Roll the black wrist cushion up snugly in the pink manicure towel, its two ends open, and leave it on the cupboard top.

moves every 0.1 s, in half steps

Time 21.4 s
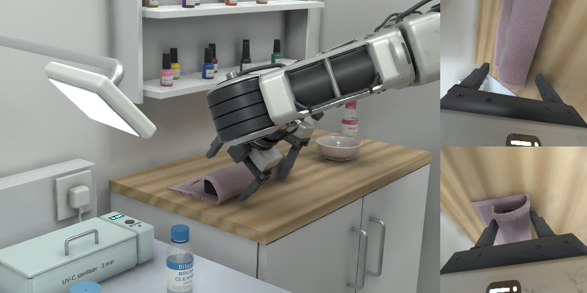C515 R528610600468595507576530441068e606538631 L506603564456573552558567454098e509548468

hold
R500500500 L499498501
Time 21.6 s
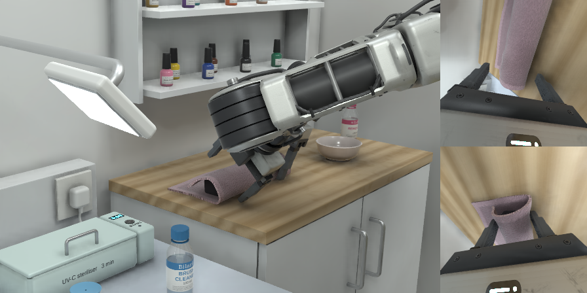C515 R527610600468595507576530442068e605538631 L506603564454571553556570456098e510550467

R500500500500500500490
R500500500500500500490
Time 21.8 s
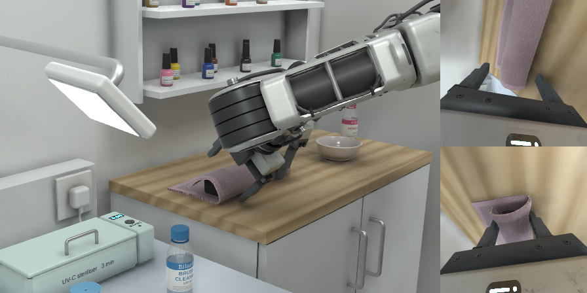C515 R527610600468595507576530442062e605538631 L506602564454571553556570456098e510549467

R500500500500500500492
hold
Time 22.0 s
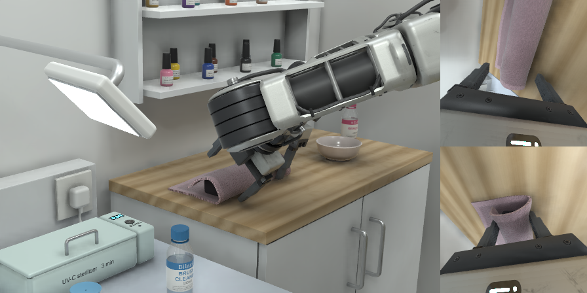C515 R527610600468595507576529442061e605538631 L506602564454571553556570456098e510549467

R499500501500500497500
R499496501493500487504 L497500503
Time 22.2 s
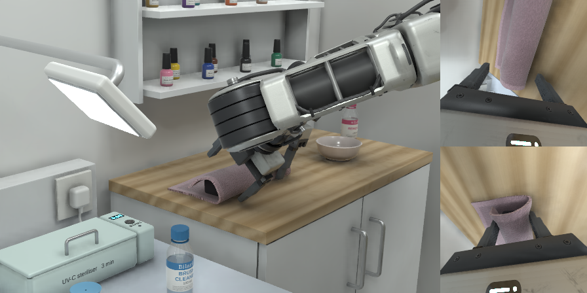C515 R527610600469595506576529442061e605538631 L506602564454571553556570456098e510549467

R497492503482502478500 L492500506
R497490503478500474500e474488489 L489500509
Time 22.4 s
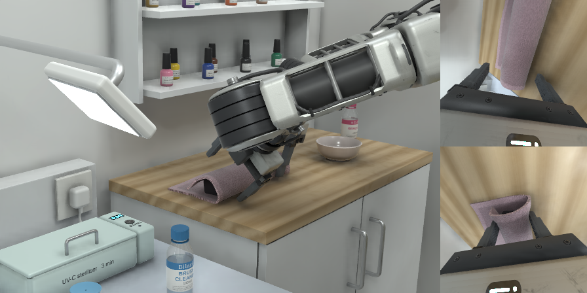C515 R527610601477597501578519440061e603538630 L505602565454571553557570456098e510549468

R496492502478500474500 L488502510500500500492
R496492502479500472500 L485502510
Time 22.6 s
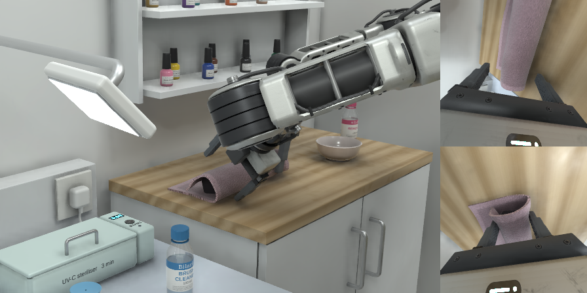C515 R527609601487599493579506439061e600536628 L503603566454571553557570456089e510549469

R496494502479500472500 L483504512500500500493
R496494502478500474500 L485506513
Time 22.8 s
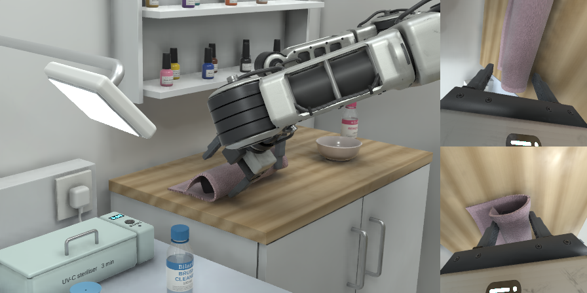C515 R526608601498599485579492439061e596537626 L501603567454571553557570456082e510549469

R497494503478500474500 L486506512500500500490
R496494504479500472500 L485506510
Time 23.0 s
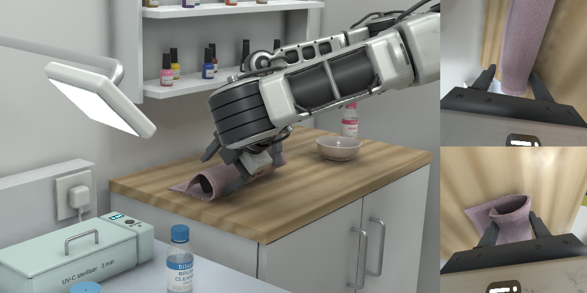C515 R526607602508597476577479440061e592538622 L500604568454571553557570456072e510549471

R494494503481500474500 L486508509500500500490
R496498502488500486500 L493510504
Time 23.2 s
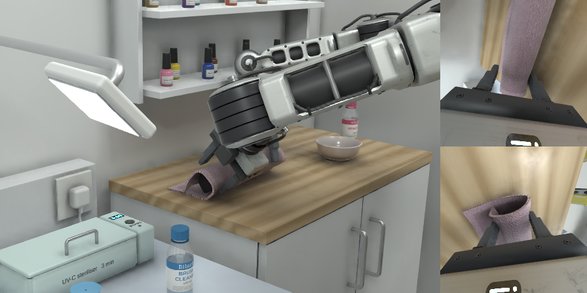C515 R525607602518593469574467442061e586539617 L498605569454571553557570456062e510549471

R499500501496500496500 L497512503
hold
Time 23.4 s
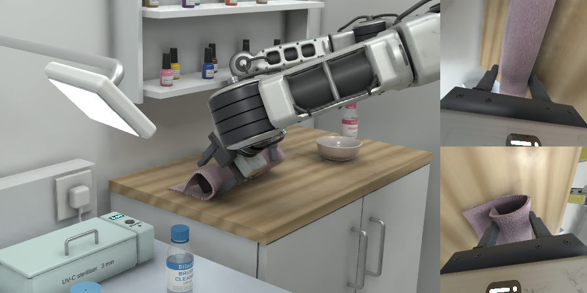C515 R525607602519592467574464443061e585539616 L498606570454571553557570456062e510550472

hold
hold
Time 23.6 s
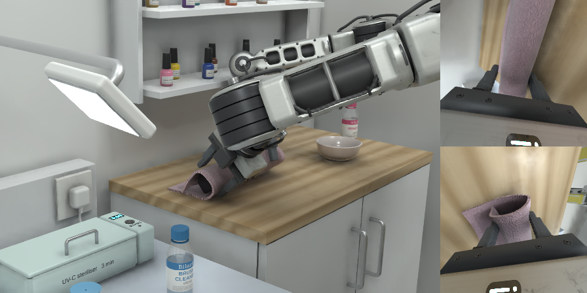C515 R525607602520592467574464443061e585539616 L498606570454571553557570456062e510550472

L501502499500500500484
hold
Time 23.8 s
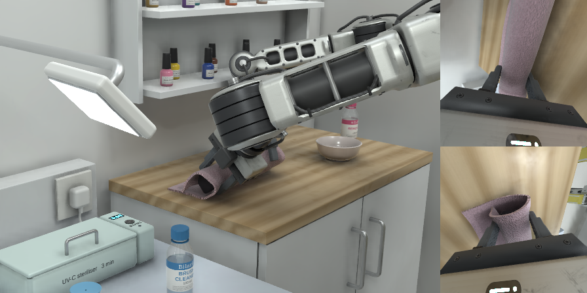C515 R525607602520592467574464443061e585539616 L498606570454571553557570456050e510550472

L500500500
hold
